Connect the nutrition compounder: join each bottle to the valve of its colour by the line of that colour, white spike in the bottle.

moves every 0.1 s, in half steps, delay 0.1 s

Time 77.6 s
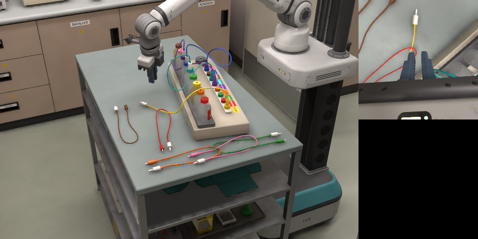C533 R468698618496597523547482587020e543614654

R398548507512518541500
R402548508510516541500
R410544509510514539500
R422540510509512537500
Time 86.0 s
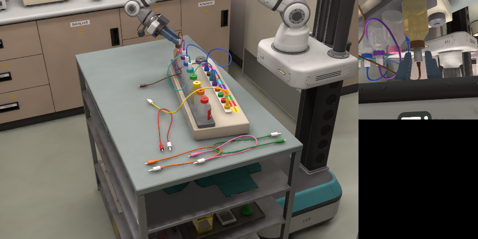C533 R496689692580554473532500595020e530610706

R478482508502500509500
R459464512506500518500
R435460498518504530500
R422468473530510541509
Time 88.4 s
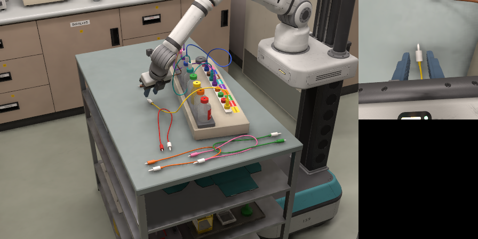C533 R468721633473587542584500554029e544615652

R500534500
R500518500
R500512502500500500470
hold
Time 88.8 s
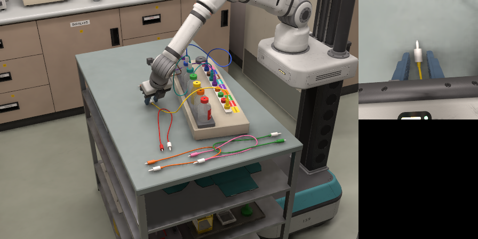C533 R468728633473587542584500554029e542619651

hold
hold
hold
hold
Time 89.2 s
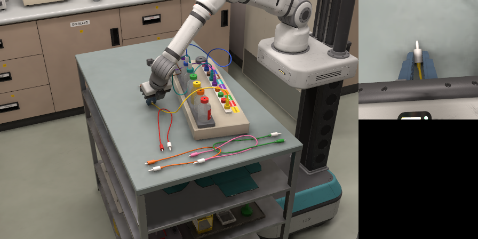C533 R468728633474587542584500554014e542619651

R502494500
R500466498
R501434496497498493500
R507406485487492477500
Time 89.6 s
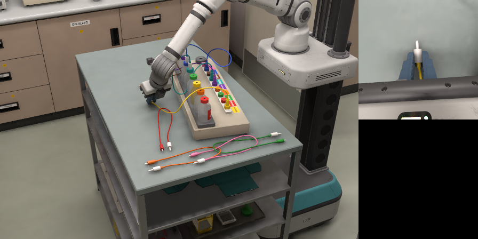C533 R468721632475588541584499554013e544614652

R514390472478486460500
R527388459470480451500
R540394449465476445500
R554404448461474445500
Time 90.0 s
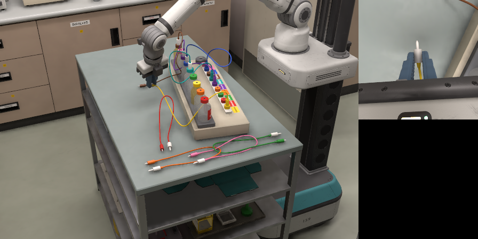C533 R473698624502598520572484567013e545606659

R565416453459472442500
R578434459460470440500
R587452465460470440500
R592468471460470440500
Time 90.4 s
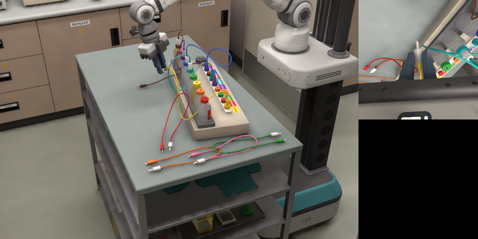C533 R489683615542591496548481586013e543607662

R593476475460470440500
R585482475463470443500
R577490476466474448500
R562504478470480457500
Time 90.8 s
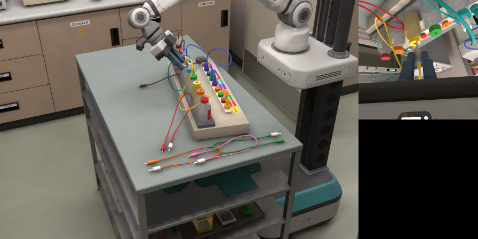C533 R508678609576563487522493597013e540612661

R544516485478484469500
R524524493489490483500
R509524498497498493500
R502516500
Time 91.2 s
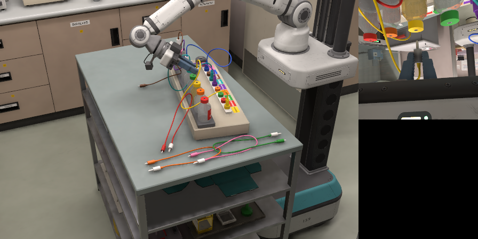C533 R514682607586549487515500599013e538618658

R500506502
hold
hold
hold
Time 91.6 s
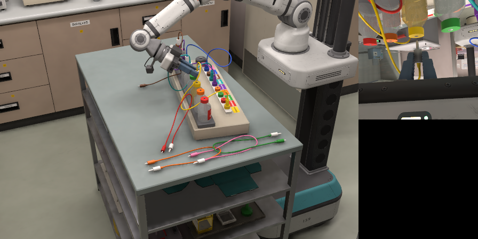C533 R514683607586549487515500599013e538618658

hold
hold
hold
hold
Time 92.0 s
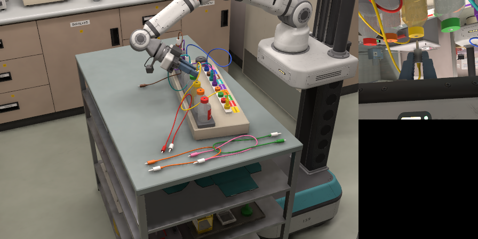C533 R514683607586549487515500599013e538618658

hold
hold
hold
hold
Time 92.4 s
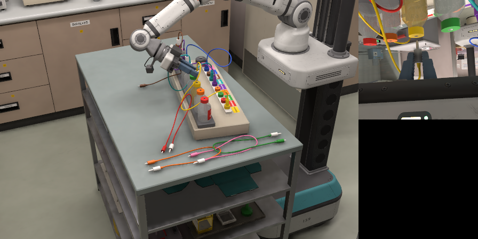C533 R514683607586549487515500599013e538618658

hold
hold
hold
hold
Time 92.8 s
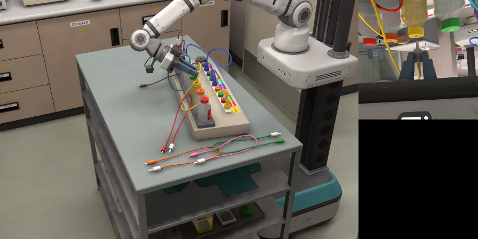C533 R514683607586549487515500599013e538618658

R500504500
R498512500498500498500
R498516500
R498518500
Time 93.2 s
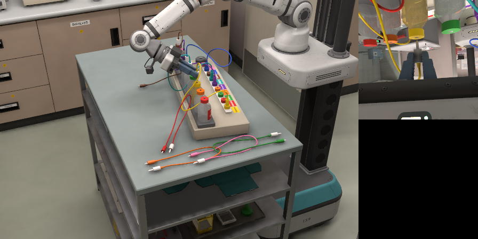C533 R513685607586548487515500599013e537620658

R500522500
R500526500500500500500
R500530500
R500530500
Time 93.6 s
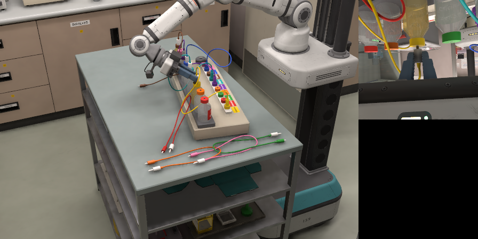C533 R513688607587547487515501599013e536623657

R500530500
R500522500
hold
hold
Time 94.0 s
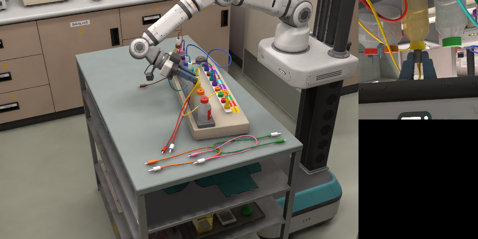C533 R513689607587546486515501599013e535624657

hold
hold
hold
hold
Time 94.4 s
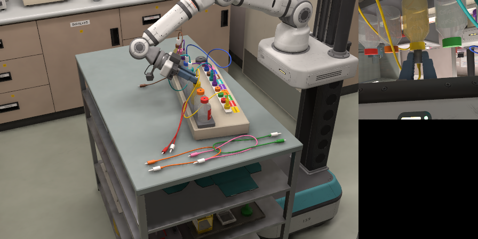C533 R513689607588546486515501599013e535624657

hold
hold
hold
hold
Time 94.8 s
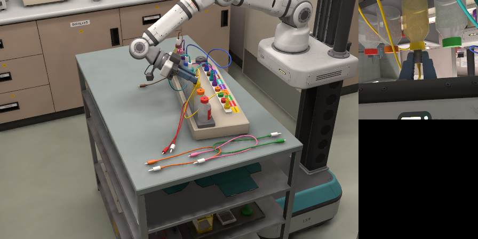C533 R513690607587546486515501599013e535624657

hold
hold
hold
hold
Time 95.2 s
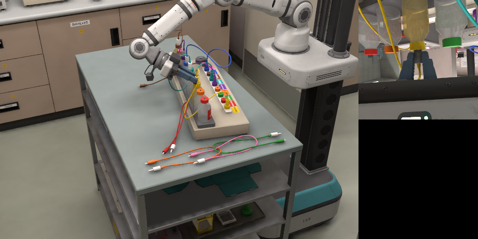C533 R513690607587546486515501599013e535624657

hold
hold
hold
hold
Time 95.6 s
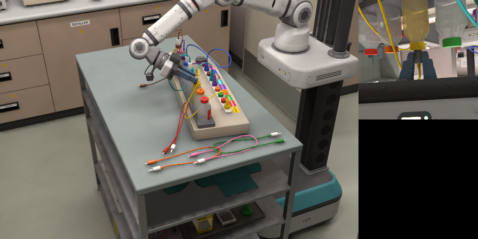C533 R513690607587546486515501599013e535624657

hold
hold
hold
hold
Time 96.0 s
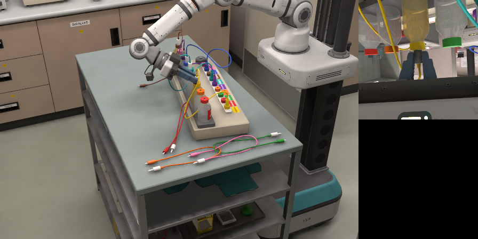C533 R513690607587547486515501599013e535624657

hold
hold
hold
R500510500502500502500
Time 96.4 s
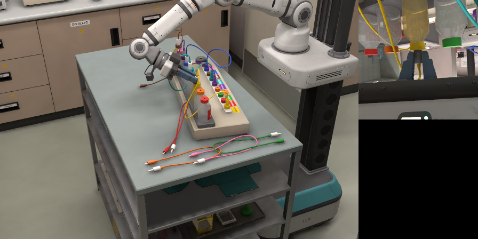C533 R513690607587547486515501599013e535624657

R500500500500500500510
R500498500500500500508
hold
hold
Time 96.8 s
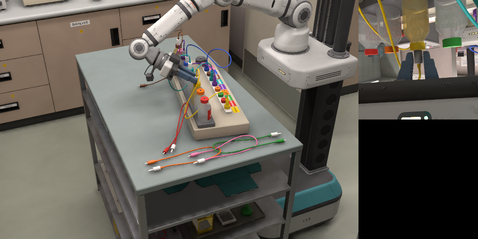C533 R513689607588546486515500599023e535624658

R498498502499500504500
R474482505502500519500
R452466506505500536500
R434464494506496557500
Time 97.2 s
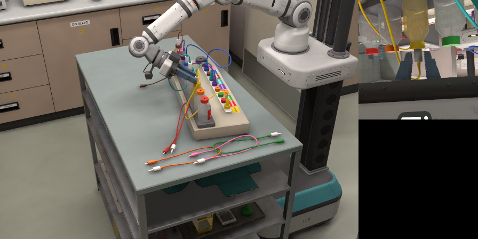C533 R509687608583555487515501599021e537619659

R426476474506490569516
R437508440499482573500
R456542411495476572500
R469560395494472568500
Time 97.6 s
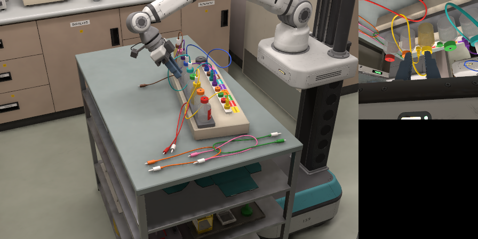C533 R495685599547588493504506600031e544613652

R474566390492468564500
R477572389491468561500
R479572389489468561500
R481570396489468559500
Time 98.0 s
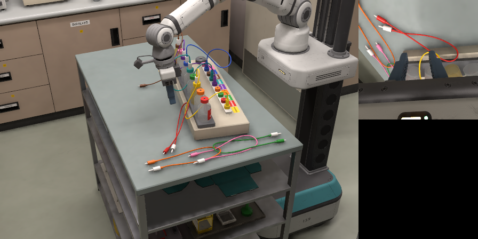C533 R489702573498600493474507596037e553615640

R482566404490468555500
R487558419490472545500
R491550437491478533500
R496540462494488519500
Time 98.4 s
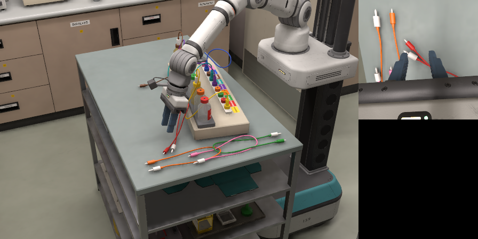C533 R486714555468593482453501588037e558621632

R499532484496494509500
R499518494
hold
hold
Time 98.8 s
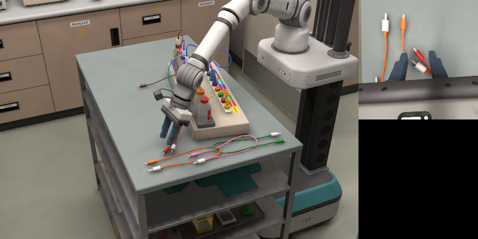C533 R485718553465591480451500587037e558624631

hold
R502524502
R502546502
R500550502
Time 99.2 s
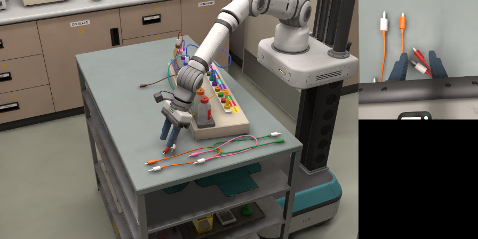C533 R486725553465592480451501587037e557626630

R500536500
R500520500
R500512500502500500463
hold
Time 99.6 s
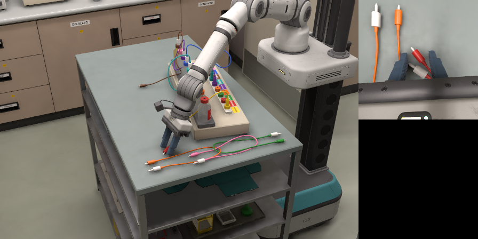C533 R485729553465592480451500587035e557630629

hold
hold
hold
hold
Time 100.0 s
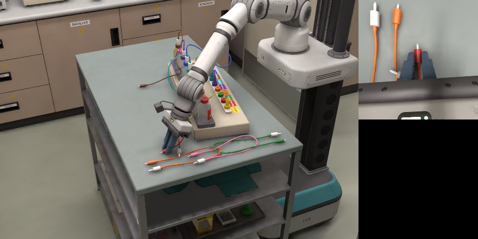C533 R485729553465592481451500587011e557630629

hold
hold
hold
R505466503494506499500
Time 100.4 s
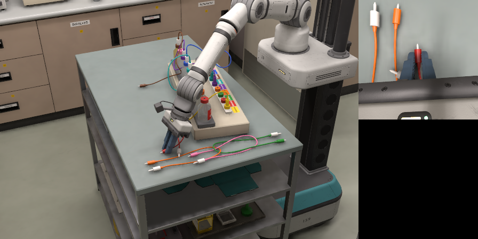C533 R485729553465592481451500587011e557630629

R510430508487516495500
R524410520472534486500
R537414528460550477500
R542420534454558474500
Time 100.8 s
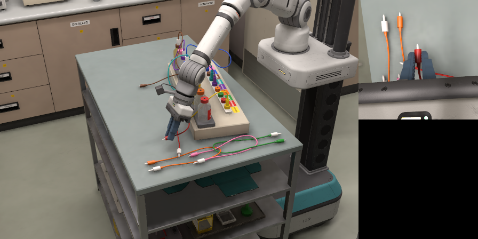C533 R490712557468590471475522594011e560612636

R542424535454560476500
R543426536456560478500
R543428538456562478500
R544430544456562478500
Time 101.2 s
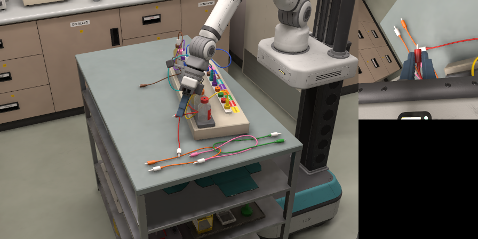C533 R500696565465583456524553581011e569592648

R543436548455562480500
R545446548453558480500
R549458547453554480500
R548472551453552480500
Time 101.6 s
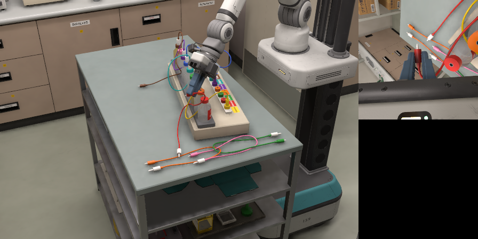C533 R511683577453570446564569533011e580578660

R550482552454548478500
R550488552454546478500
R548494551453548480500
R546504553455550480500
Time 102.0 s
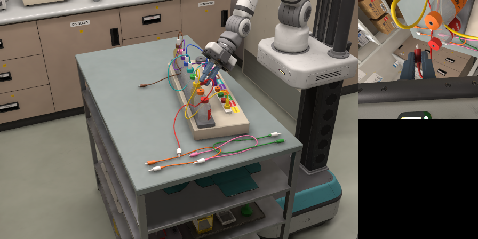C533 R520681587444559442577562489011e588572667

R544514554457550481500
R540526553457550481500
R536534553457552481500
R532542550459552481500
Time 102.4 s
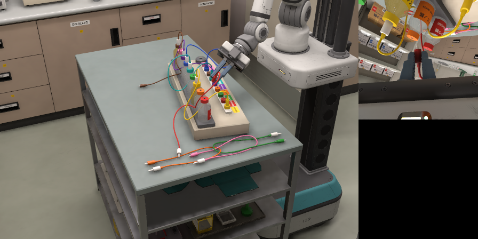C533 R529686600430551449571539442011e592572664

R533544548461552483500
R530546539463548484500
R527548526466544487500
R520546510471536490500
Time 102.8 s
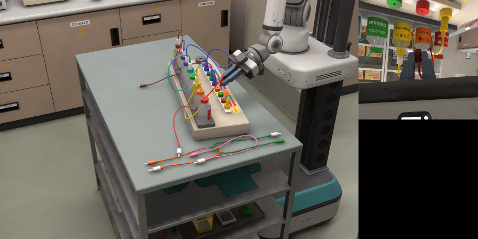C533 R536695608420547463547511412011e593578652

R517542497479524493500
R509534496491512496500
R502526500
hold
